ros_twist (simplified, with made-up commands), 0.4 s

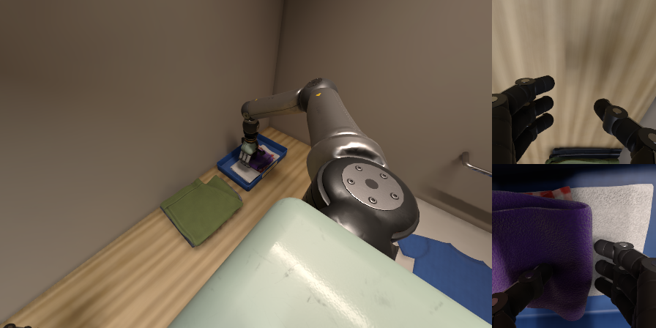R 506 -540 825, 0 0 -100, 0 100 0, 45, tips 0 -32 145, 23 30 147, 0 30 146, -23 30 147. L 443 329 907, 3 -24 -97, 100 -1 4, 43, tips 0 31 145, 23 -29 147, 0 -30 146, -23 -29 146. Base. Head -48 48. Camera 107 -59 1491, 44 -50 -74, -74 -67 0

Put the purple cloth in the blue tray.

right_twist: {linear: {x: 0.001, y: 0.014, z: 0.002}, angular: {x: 0.00, y: 0.00, z: 0.00}}
right_gripper: {position: 0.047}
right_thumb: {thumb_x: 0.000, thumb_y: 0.000, thumb_z: 0.000}
right_index: {index_x: 0.000, index_y: 0.000, index_z: 0.000}
right_middle: {middle_x: 0.000, middle_y: 0.000, middle_z: 0.000}
right_ring: {ring_x: 0.000, ring_y: 0.000, ring_z: 0.000}
left_twist: {linear: {x: 0.000, y: 0.000, z: 0.000}, angular: {x: 0.00, y: 0.00, z: 0.00}}
left_gripper: {position: 0.043}
left_thumb: {thumb_x: 0.000, thumb_y: 0.000, thumb_z: 0.000}
left_index: {index_x: 0.000, index_y: 0.000, index_z: 0.000}
left_middle: {middle_x: 0.000, middle_y: 0.000, middle_z: 0.000}
left_ring: {ring_x: 0.000, ring_y: 0.000, ring_z: 0.000}
cmd_vel: {linear: {x: 0.000, y: 0.000}, angular: {z: 0.000}}
head: {pan: 0.00, tilt: 0.00}
